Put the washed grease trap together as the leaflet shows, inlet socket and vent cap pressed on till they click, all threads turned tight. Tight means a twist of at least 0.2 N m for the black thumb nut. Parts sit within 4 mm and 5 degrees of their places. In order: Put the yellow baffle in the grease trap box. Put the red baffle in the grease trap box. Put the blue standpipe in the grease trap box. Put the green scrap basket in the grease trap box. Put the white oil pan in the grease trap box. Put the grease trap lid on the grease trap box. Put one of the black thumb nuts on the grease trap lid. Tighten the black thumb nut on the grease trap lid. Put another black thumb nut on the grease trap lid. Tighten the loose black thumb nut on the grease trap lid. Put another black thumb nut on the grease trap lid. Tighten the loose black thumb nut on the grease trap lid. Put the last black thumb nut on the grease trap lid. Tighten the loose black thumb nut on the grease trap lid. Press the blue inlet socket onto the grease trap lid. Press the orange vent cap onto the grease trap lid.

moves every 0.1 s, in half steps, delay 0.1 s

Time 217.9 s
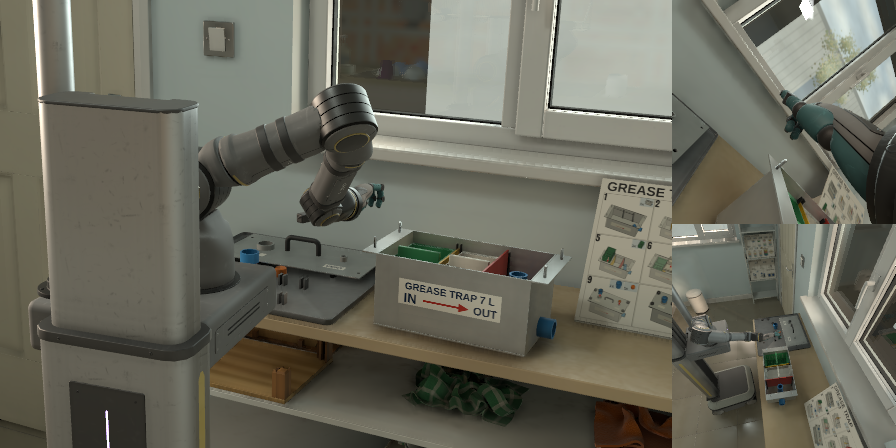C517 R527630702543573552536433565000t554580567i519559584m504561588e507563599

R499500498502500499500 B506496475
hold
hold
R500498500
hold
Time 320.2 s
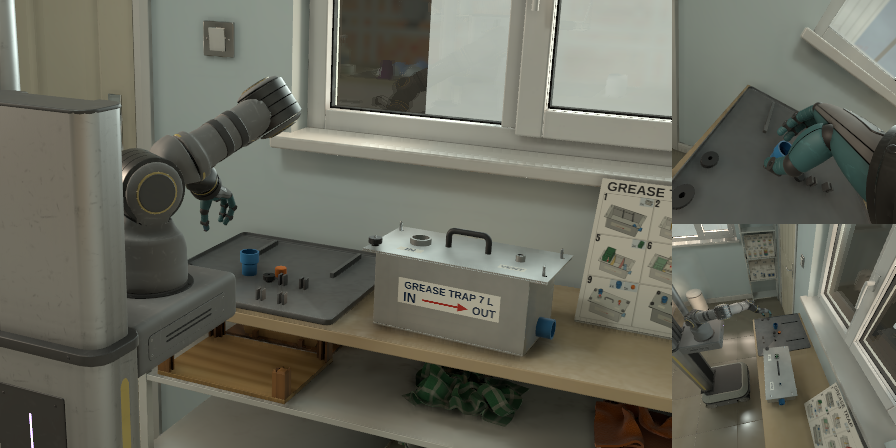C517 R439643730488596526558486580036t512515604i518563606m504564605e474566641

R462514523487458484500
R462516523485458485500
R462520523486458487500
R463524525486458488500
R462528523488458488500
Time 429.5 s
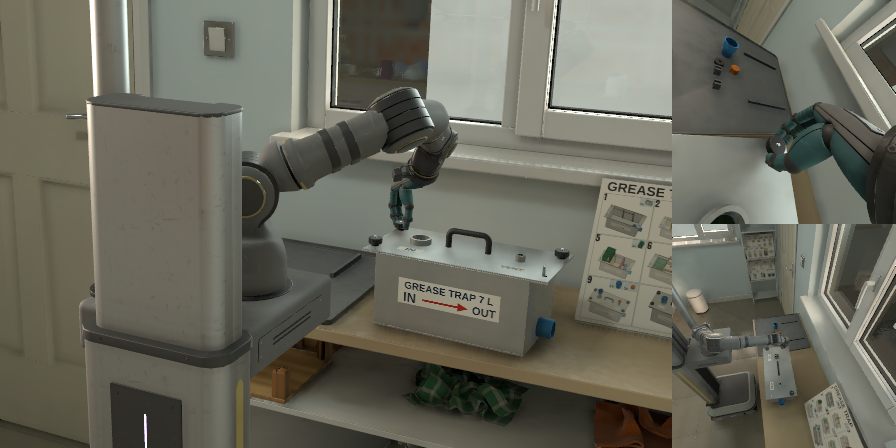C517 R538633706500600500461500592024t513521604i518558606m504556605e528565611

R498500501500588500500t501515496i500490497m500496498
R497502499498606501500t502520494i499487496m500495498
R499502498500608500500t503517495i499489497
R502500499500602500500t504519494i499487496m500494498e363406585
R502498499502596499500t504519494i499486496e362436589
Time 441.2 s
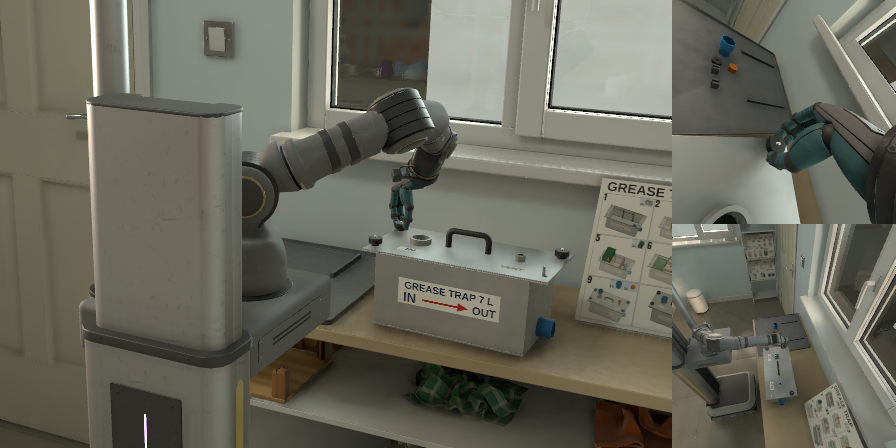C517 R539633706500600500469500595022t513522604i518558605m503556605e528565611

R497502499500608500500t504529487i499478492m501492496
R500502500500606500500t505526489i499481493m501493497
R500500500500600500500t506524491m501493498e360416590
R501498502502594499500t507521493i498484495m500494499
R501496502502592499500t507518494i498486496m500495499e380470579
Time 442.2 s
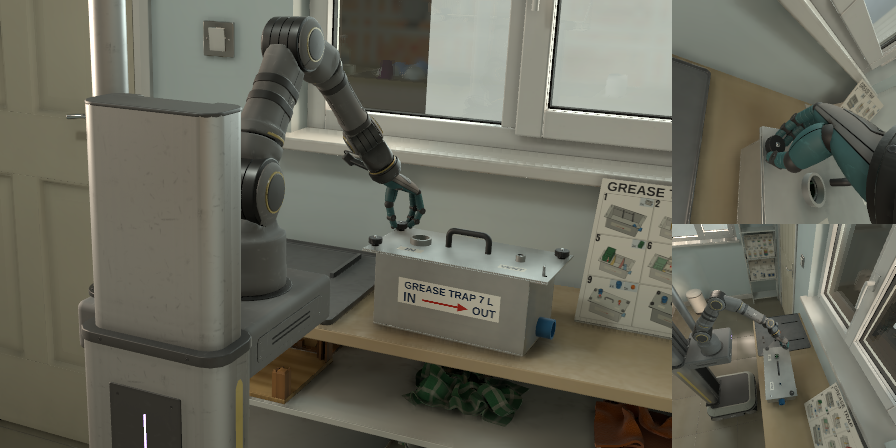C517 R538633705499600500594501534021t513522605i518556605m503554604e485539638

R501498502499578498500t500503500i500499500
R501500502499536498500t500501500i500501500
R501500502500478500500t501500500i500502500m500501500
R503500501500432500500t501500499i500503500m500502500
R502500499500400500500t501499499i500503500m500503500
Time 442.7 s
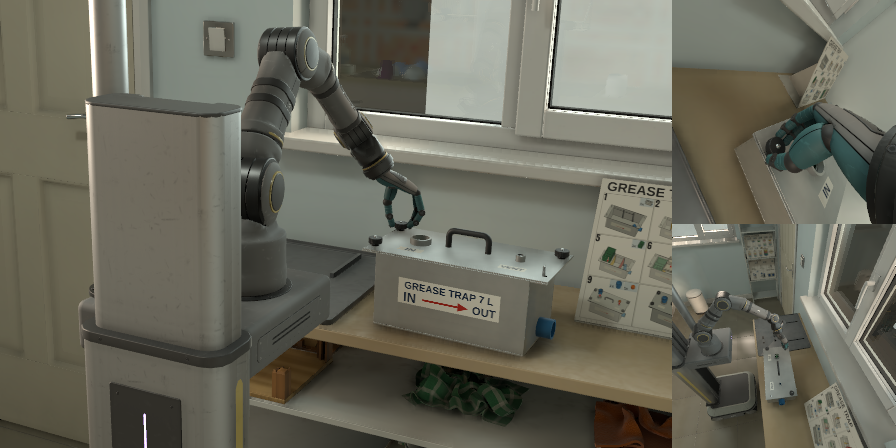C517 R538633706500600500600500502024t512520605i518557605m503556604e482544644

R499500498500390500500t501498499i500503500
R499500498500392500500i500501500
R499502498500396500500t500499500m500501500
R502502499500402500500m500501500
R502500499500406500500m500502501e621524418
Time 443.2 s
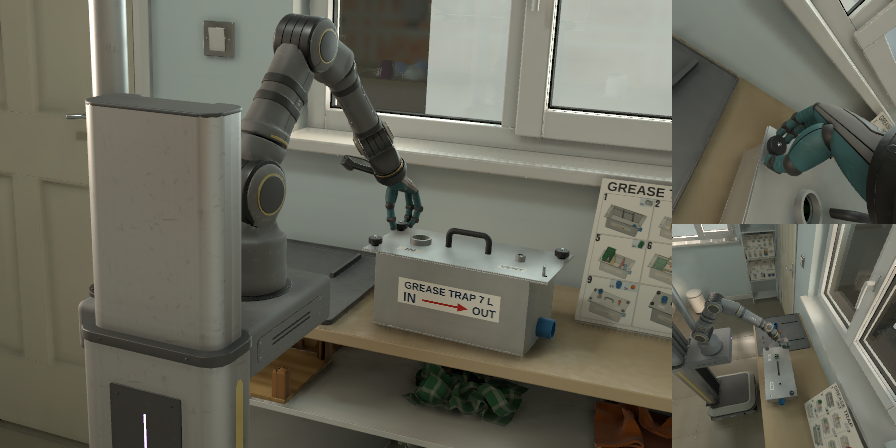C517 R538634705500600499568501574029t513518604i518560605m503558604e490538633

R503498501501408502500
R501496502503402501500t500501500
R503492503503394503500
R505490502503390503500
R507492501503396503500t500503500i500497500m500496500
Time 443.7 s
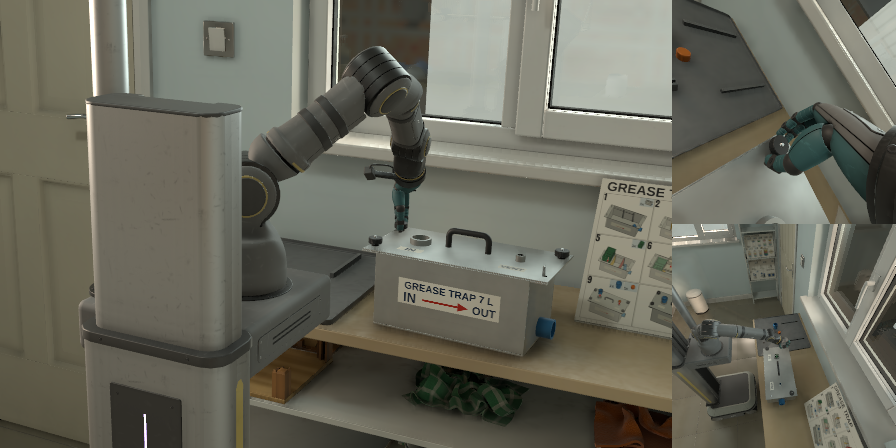C517 R538634706501600498499502600029t513518604i518560605m503560605e518551614

R504496500503428503500t500504500i500496500
R502500499502474504500m500496500
R497500499501532502500t500503499i500497499m500499499
R497500499498576501500t501513496i500490497m500497498
R497502499500602500500t502520493i499486495m500494497
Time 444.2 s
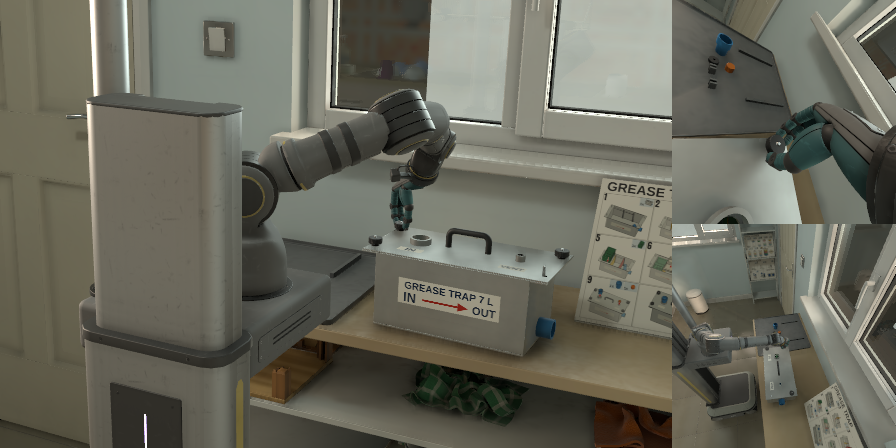C517 R539633706500600500473500596022t513522604i518558605m503556605e528565610

R497502499500610500500t503525490i499482493m500493497
R499500498500606500500t505527489i499481493m500493497
R502498499500600500500t506527489i499480493m501492498e354418595
R502496499502598499500t507525490i499481493m501493498e362452589
R503496501502598499500t506522492i499483495m501494499
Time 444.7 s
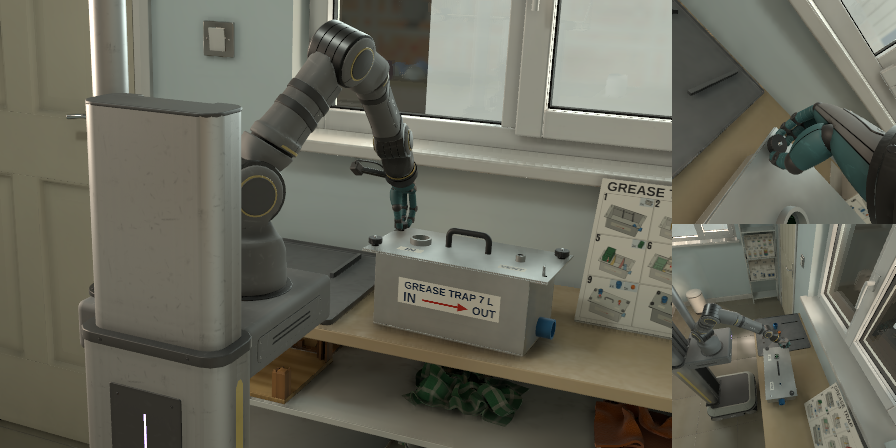C517 R538634705499600499549502587018t511525603i518556605m503554604e504541623

R501496502501602497500t505517494i499486496m500496499
R502496504501606497500t505514496i498488497m500497499
R502496504498610496500t504511497i498491497m500498499
R503496503498612496500t503509498i499492498m500499500
R501498502499596498500t503508498i500494498m500501500
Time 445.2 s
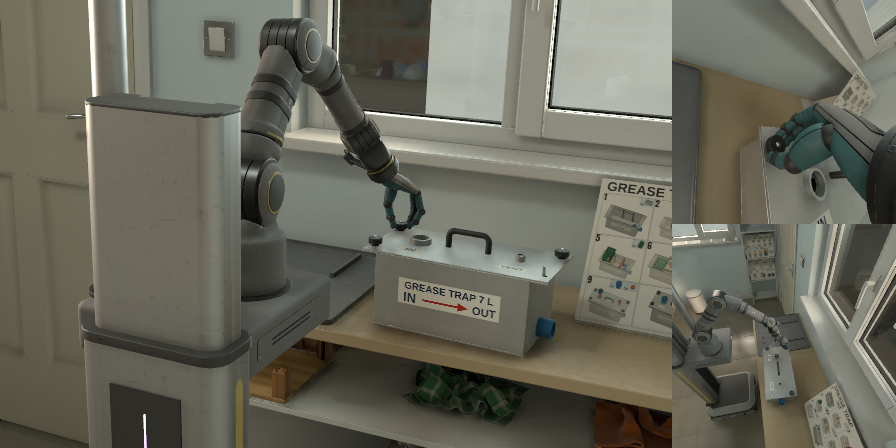C517 R538634705499600500597501526020t513522604i518556605m504553604e484540639

R501498502499562498500t503508498i500496499
Rt503507498
Rt503511498i499494499m500499500
Rt504517495i499490497m500497499
Rt504521493i499488496m500496498
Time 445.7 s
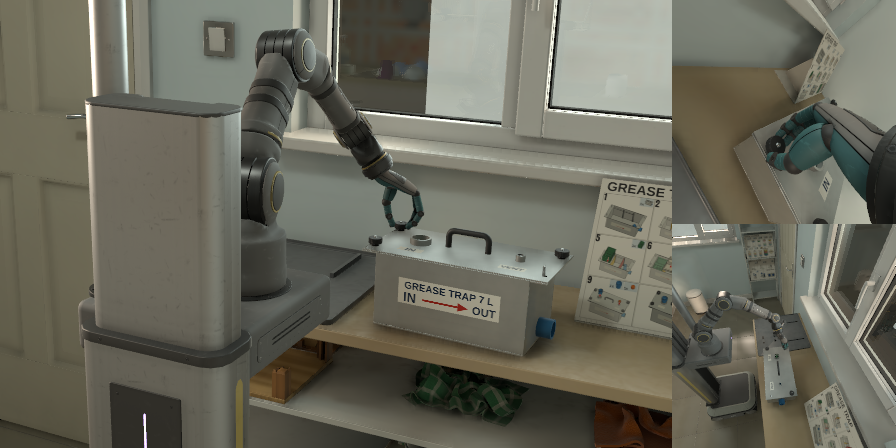C517 R538634705499600500600500491021t513522604i518556605m503554604e481545646

Rt504519495m500497499
Rt504516495i500490497
Rt502509498i500494499m500499500
Rt500501500i500499500m500500499
Rt500499500i500501500m500501500
R503500501t500499500i500502500m500502500
R503502501500482500500t500499499m500503500
R503502501500446500500i500502500
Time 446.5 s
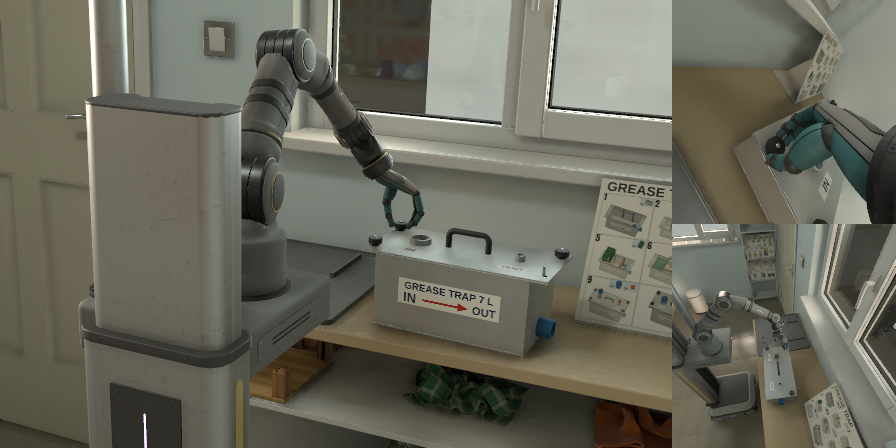C517 R538633706500600500600500491024t512520604i518558605m503555604e481545646

R502500499500412500500
R501498497500394500500t501500500
R499500498501390502500
R499502498501394502500
R502502499501400502500m500502501
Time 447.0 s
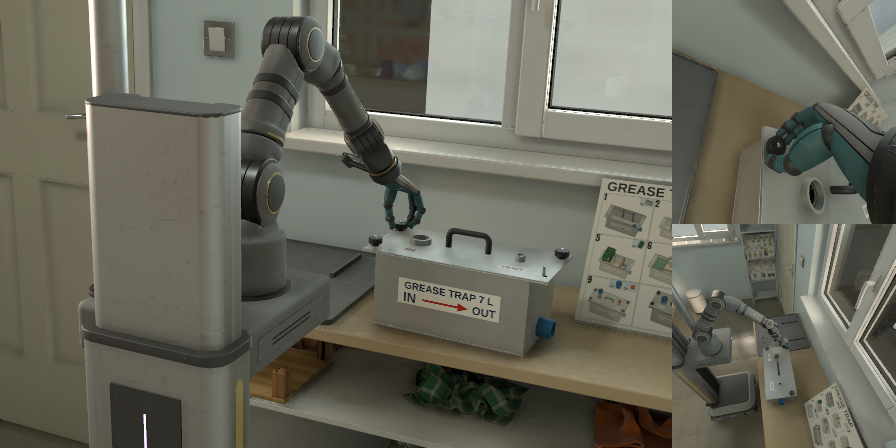C517 R538634705499600499583501556026t513519604i518559605m503557604e485539637

R502500499503406501500
R503498501503408501500m500502501e631536410
R501496502503404501500
R501494502503396501500
R503492501503392503500
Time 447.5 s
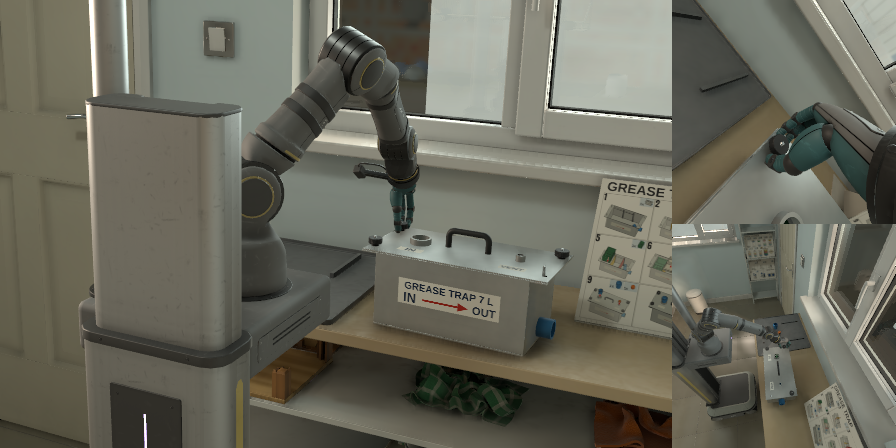C517 R538635705501600498523502597028t513519604i517559605m503559605e509543620

R507492501503388503500t500499500
R504494500503412503500t500503500i500496500m500496500
R502498499502448504500t500503501
R500500500501504502500t500503501i500499500
R500500500500556500500t500499500i500499500m501500500
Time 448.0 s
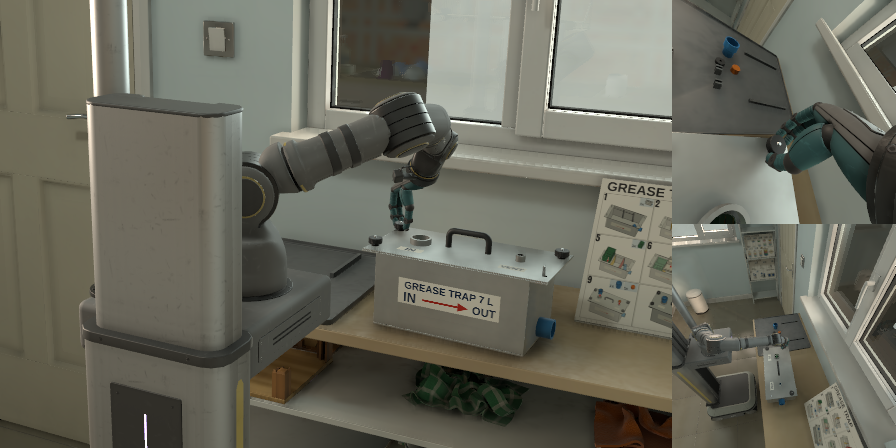C517 R538634706500600500461500592023t513521604i518558606m503556605e528567610

R499500498500592500500t500504499i500496499m500499500
R497502499500608500500t500506499i500494499
R499502498500608500500t500507498i500494498m500498499
R502498499500602500500t502508498i500493498m500497499e360404590
R504496498502596499500t503509497e362436589
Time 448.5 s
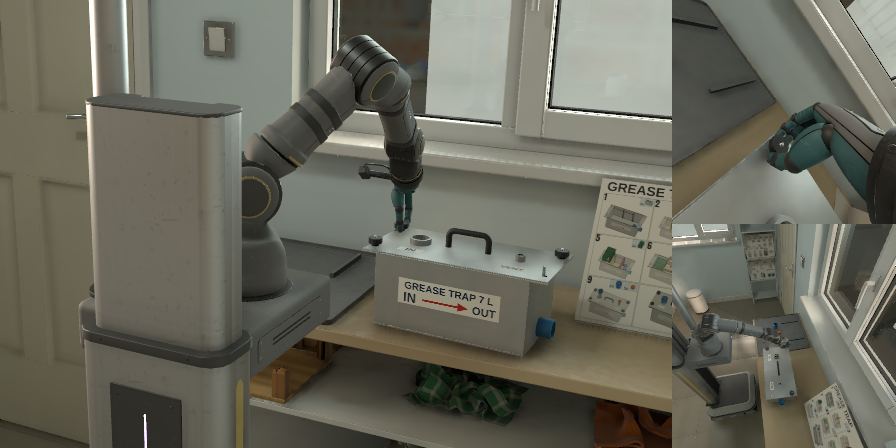C517 R538635706500600499529501596021t511523604i518557605m503556605e513547617

R502496499502594499500t503510497i499492498m500496498
R502494499501596497500t503512496i499490497m500495498e385486577
R503492501499602498500t502512497
R503494501498608496500m501496499
R503494501498612496500m501497499
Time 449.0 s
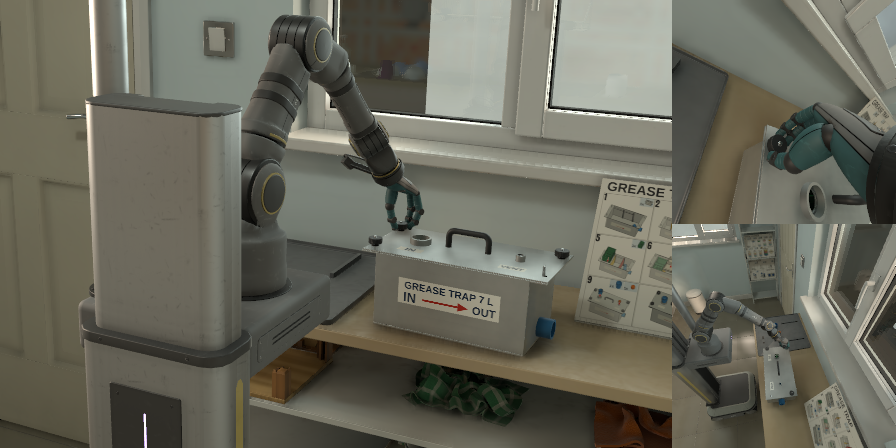C517 R538634705498600500586502551020t513523604i518556605m503554604e488538635

R503496501498610496500i499491498
R503496501499582498500t501506499i500497500m500499500
R501496502499540498500t501501500i500501500m499500500
R502496499499482498500t501500500i500502500m499501500
R502498499499434498500t501499500i500503500m500502500
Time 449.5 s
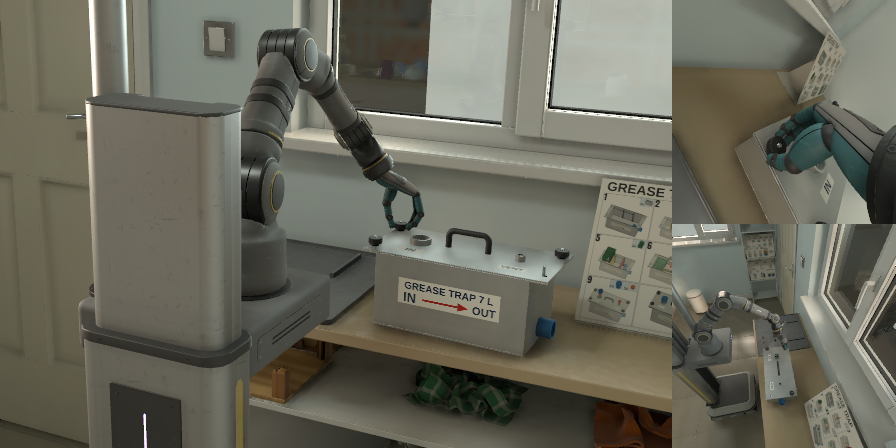C517 R538634706500600500600500493022t511520604i518556605m503554605e482545645

R502498499500402500500i500503500m500503500
R499500498498392501500i500501500
R499500498498394501500t500500499
R499502498500398500500
R502502499500404500500i500501500m500502500
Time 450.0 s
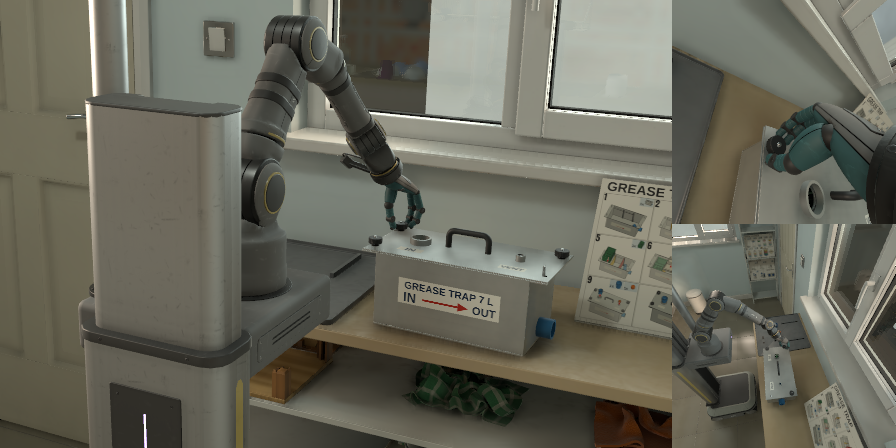C517 R538634705500600499580501560026t513520604i518558605m503557605e486539636

R502502499501406502500e619522419
R503500501501408502500
R501496502501402502500
R502494504503396503500
R503492503503390503500i500499500
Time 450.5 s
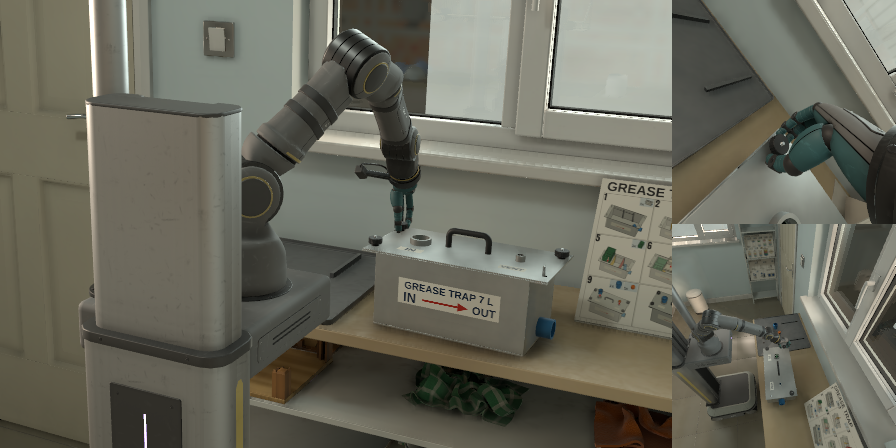C517 R538635705501600497519502598027t513519603i518560605m503559605e510544619

R507492501505392502500t500500501m501499500
R504494498503420503500t500503501i499496500m501496500
R502498499502462504500
R500500500501522502500t500504500i500501500
R500500500500570500500i500498499m500501500
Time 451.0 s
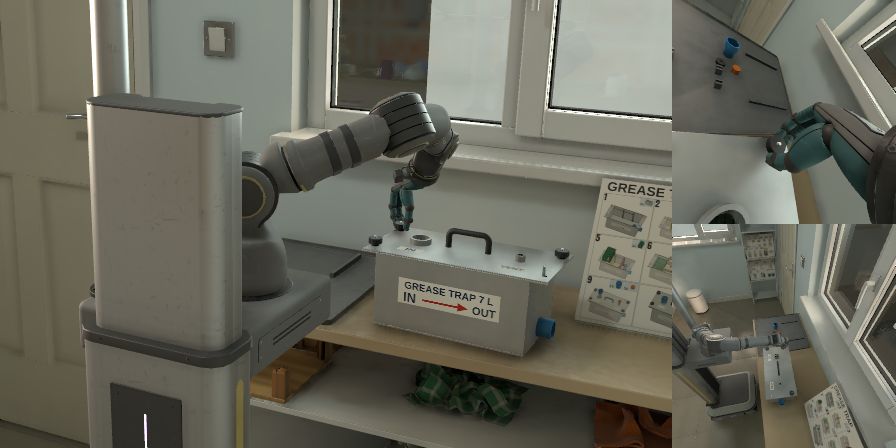C517 R539634706500600500462500592023t513521604i518558605m504556605e528567611

R497502499500600500500t501508498i500495499m500500499
R497502499500608500500t502512497i499490498m500498499
R499500498500604500500t502513496i499490498m500497499
R502498499500598500500t503514496i500489497m500495499e360416590
R502496499502594499500i500489497e364446588
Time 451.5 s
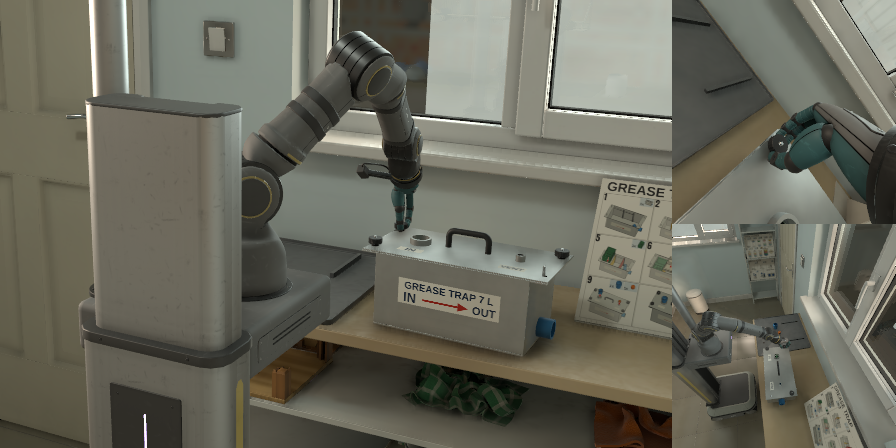C517 R538634705499600499533501594020t511524604i517557605m504556604e511545618

R501496502502594499500e377472583
R501496502501598497500
R501494502499604498500
R503494503498610496500
R503496503498612496500
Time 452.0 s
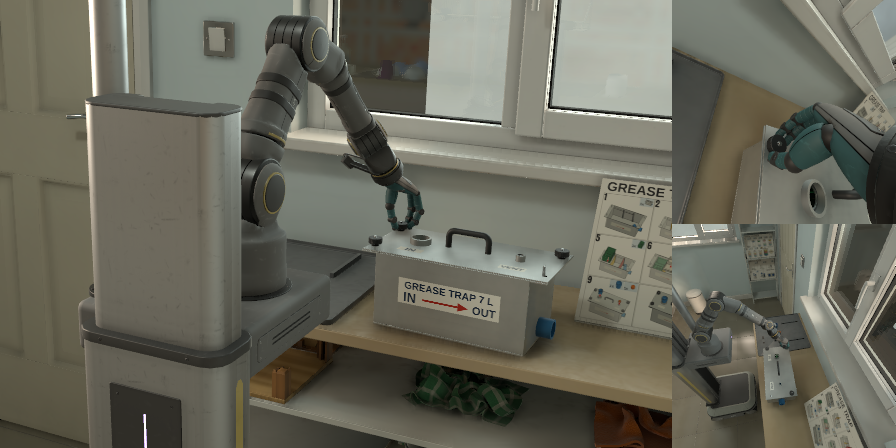C517 R538634705498600500589501546019t511524604i518556605m503554604e486539636

R503496501498604496500t504515495
R501496502499570498500
R503496501499536498500t505515496i499492498m500499500
R503496501
Rt506514496i499493498
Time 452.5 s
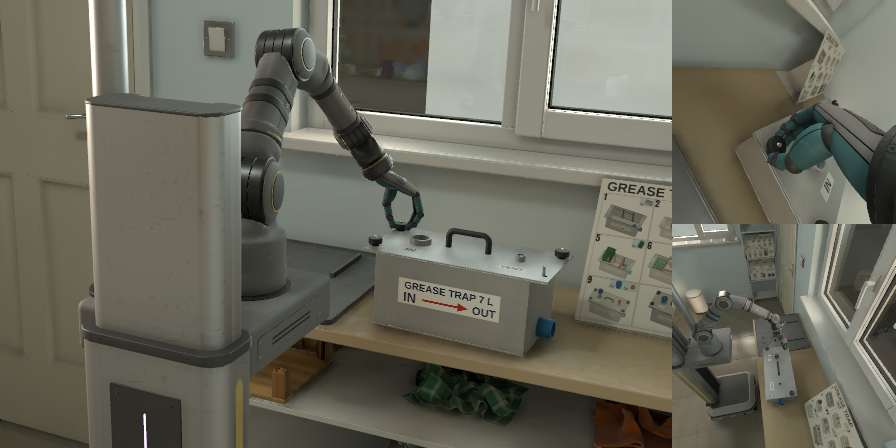C517 R538634705500600501600500491020t511522604i518555605m503554605e481545646

Rt506513497
Rt506511497i499494498
Ri499495499m500499500
Rt503507499i500497499
Rt500502500i500499500m500500499
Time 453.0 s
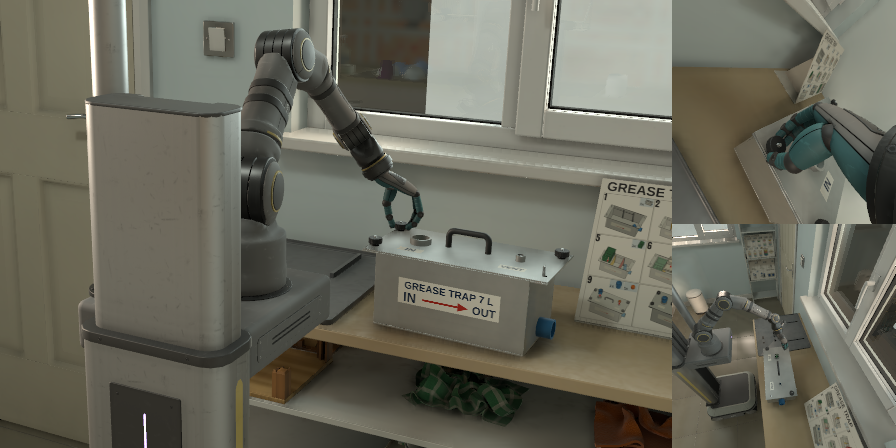C517 R538634705500600500600500490021t512522604i517556605m503554605e481545646

R503498501498490501500t499500500i501500500m500501500
R503498501498456501500t500499500i500501500m500502500
R500500500500420500500t500499500i500502500m500503501
R500498500500398500500t501498499i500503500m500503500
R499500498500392500500m500503500
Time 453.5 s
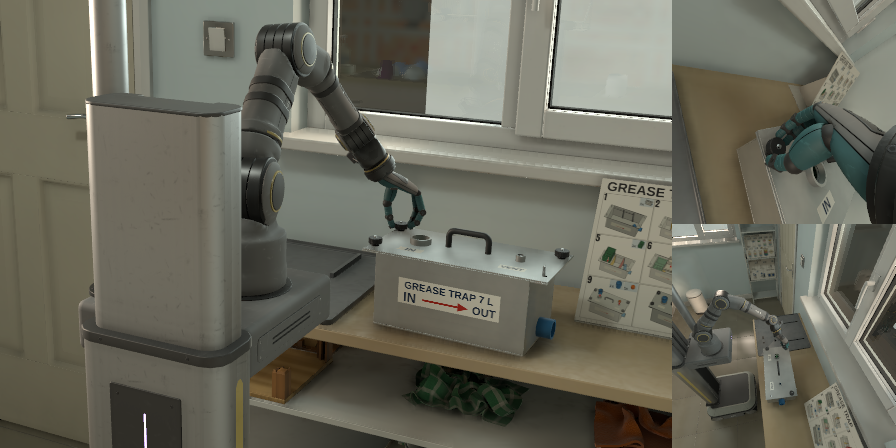C517 R538634706500600500598500521025t512519605i518557605m503556605e481542643

R501500497500394500500
R501502497500400500500i500501500m500502500
R502500499500404500500
R502500499501408502500t500500501i500501500e627528416
R501498502501406502500m500501500
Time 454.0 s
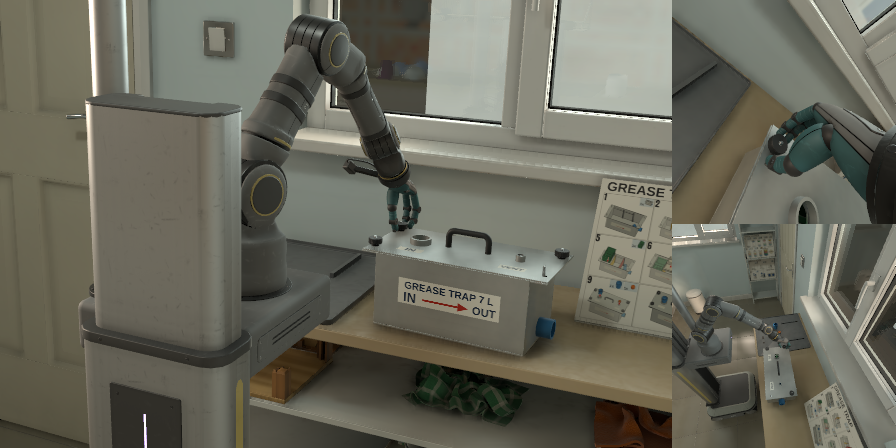C517 R538635705500600498555501583029t512518604i518560605m503560605e495538630

R499496503502400504500
R502494504503392503500
R505492502503388503500
R506492499505398502500t501505500i500496500m500497500
R504496498503432503500t501506500i500495500m500496500
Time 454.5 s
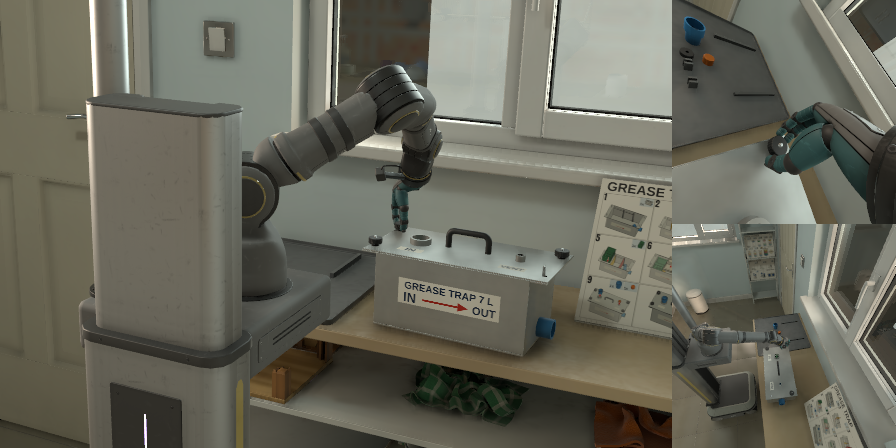C517 R538634706501600499480502598030t512518605i518560605m503560605e523557611

R502500499502480504500m500496500
R500500500501538502500t500503499i500498499m500501500
R498500501498580501500t500507498i499495499m500500499
R497502499499604498500t501512496i499492498m500498499
R497502499499608498500t503513496
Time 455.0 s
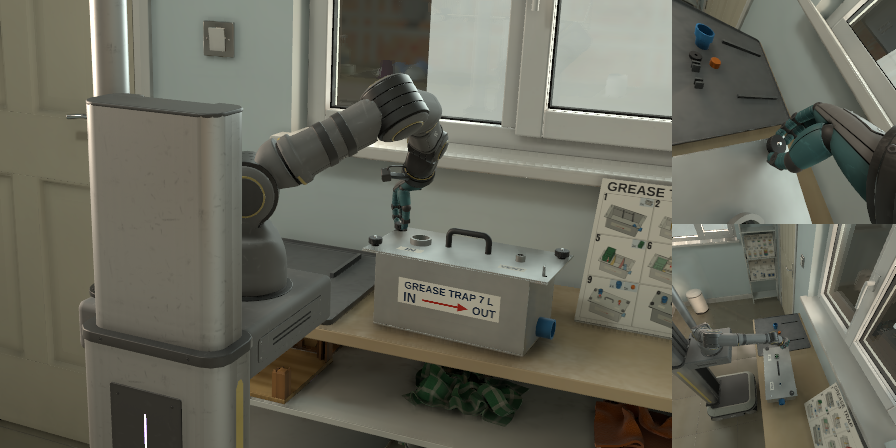C517 R538634706500600499490501599022t511523604i518557605m503557604e525560610

R502500499502604499500t504514496i499491497m500497499
R504498500502598499500e362428589
R504496500500594500500t506513496
R503496501500596500500e382480580
R501494502499600498500t508512497i499490498
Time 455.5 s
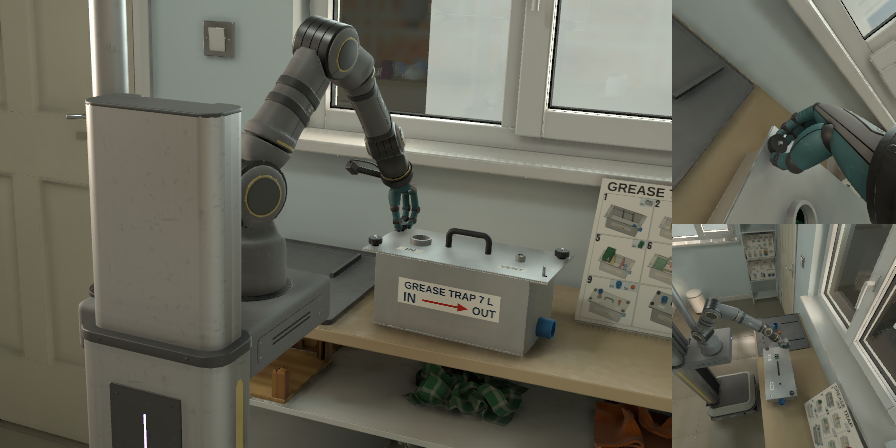C517 R538634705498600499562501579019t509525603i518557605m503555604e498539627

R503494503500606496500
R503494503498610496500
R501496506498612496500
R497498508499596498500t511513496i499493497
R495498509499560498500t512512497i500496499
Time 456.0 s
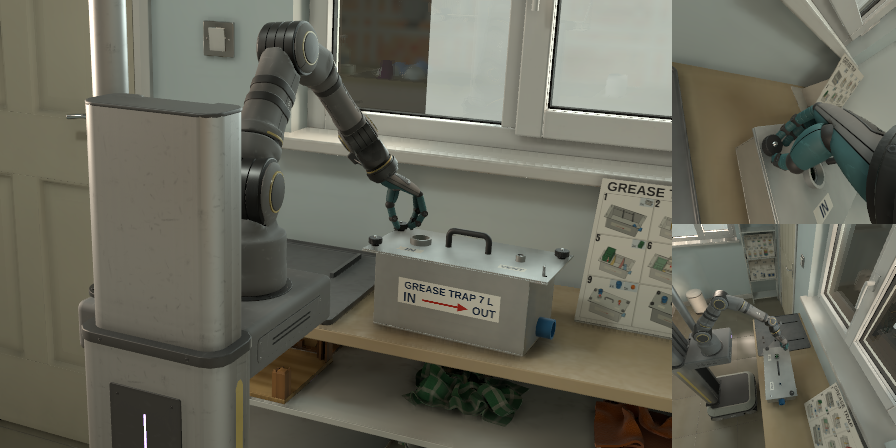C517 R539634704499600500600501509016t506525603i517553605m503554603e482542642

Rt508512497i500494498m500498500
hold
Rt508509498
Rt509507499i500494499m500500501
Rt509504500i500496499m500501501
Rt509502501i500497500m500502501
Rt509501501i500498500
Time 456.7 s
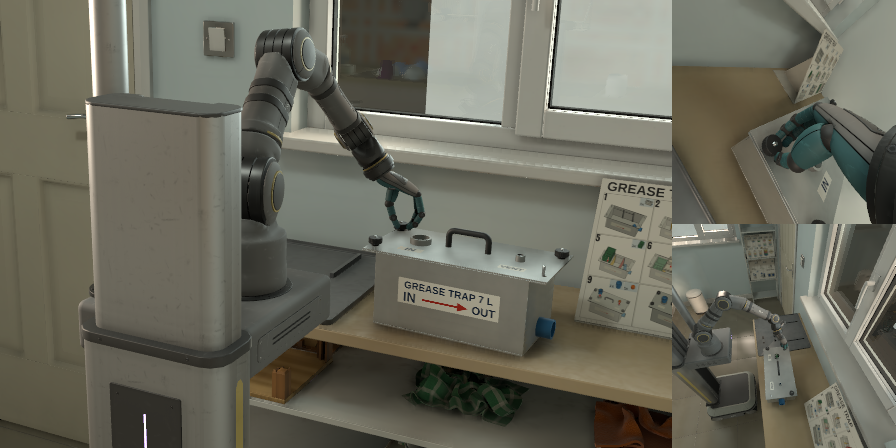C517 R539634704500600500600500490014t504527603i518554605m503554604e481545646

Rt509500501i500499500
Rm500501501
R497500508t508500501i500499500
Rt503502500i500499500
Rt499502500i500499500m500499500
Rt499501499i500500499m500500499
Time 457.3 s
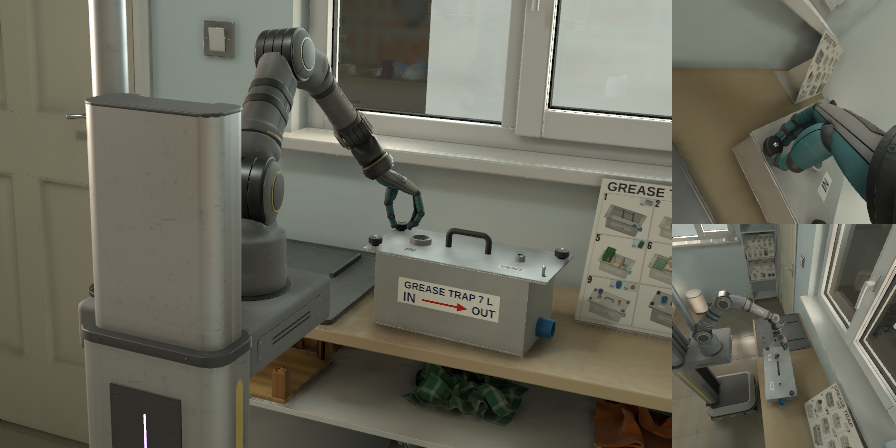C517 R539633705500600501600500491019t506523604i518556606m503555605e481545646

Rt500500499i500501499m500502499
R499504503t501499500i500502500
R502504504t501498500i500503500m500504500
R502504504498488501500t504493500i500505500m500506500
R502502504500462500500t507492501i500504500m500504501
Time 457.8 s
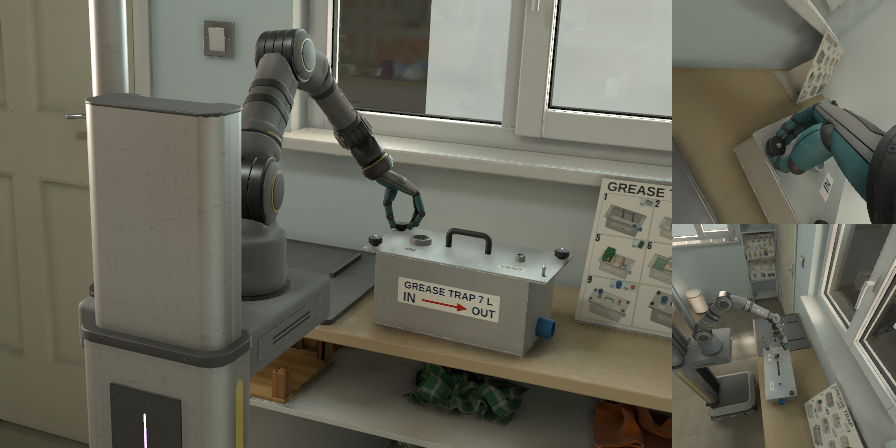C517 R538634706500600500600500491024t504522604i518558605m503558604e481545646

R501500502500438500500t509493501m500503501
R500500500500426500500t505498500
R501500497500422500500t502501500
R501500497500422500500
R502498499500434500500t500505500i500495500m500495500
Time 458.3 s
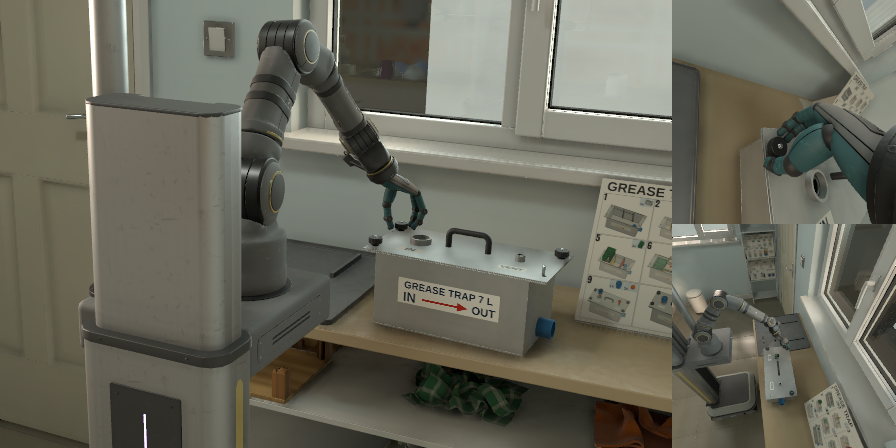C517 R539634706500600500592500539033t512516604i518562605m503561605e483541641

R502498499500460500500
Rt500505500i500495500m500495500
Rt500504500i500495500m500495500
Rt500499500i500495500m500495500
R500500500501502502500i500500499m500495500
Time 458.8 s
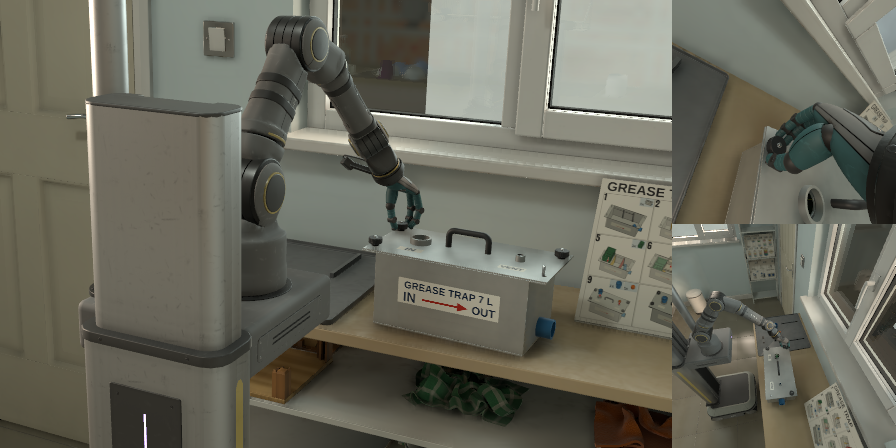C517 R539634706500600499580500559023t512520604i518556606m503555605e486539636

Ri500501500m500494500
R500500500t501507499i500494499m500498499
Rt502522494i499484495m501494496
Rt504534487i499476491m501489494
R500500500500508500500t503529489i499480492m501490495
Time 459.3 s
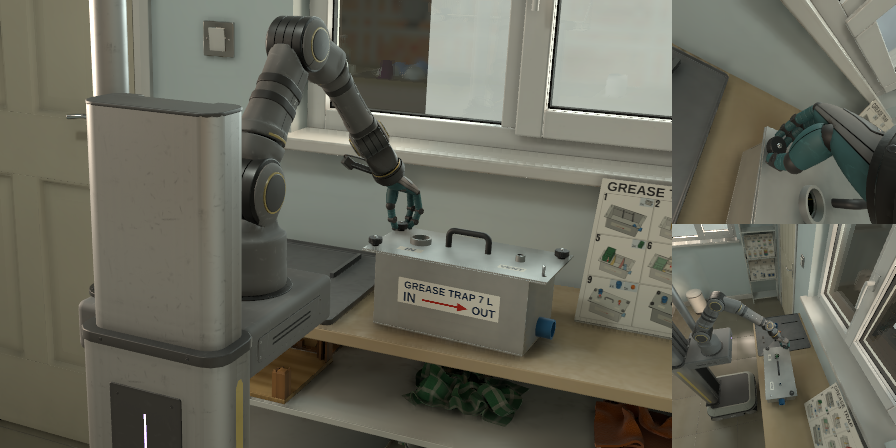C517 R539634706500600500581500559019t512521604i518554605m503552605e487539636

R500498500500522500500t503525490i499483493m500491496
R500498500500536500500
R500498500500544500500t504527490i498482493m500490496
R502500499500546500500t506529488i497481492
R502498499500548500500t508532486i497479491m501488494
